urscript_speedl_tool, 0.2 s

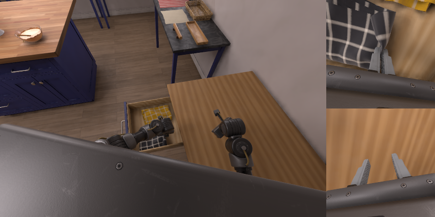R 322 692 267, 14 93 35, 75 -33 57, 50. L 7 890 295, -7 99 8, 98 5 20, 5. Base. Head 12 60. Camera 1623, 0 87 50, 100 0 0

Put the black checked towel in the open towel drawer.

speedl(in_tool([0.000, 0.000, 0.000, 0.00, 0.00, 0.00]), a=5) # right
rq_move(139) # right
speedl(in_tool([-0.005, 0.037, 0.049, -0.11, -0.02, 0.04]), a=5) # left
rq_move(255) # left
set_base([0.000, 0.000, 0.00])
set_head([0.00, 0.00])
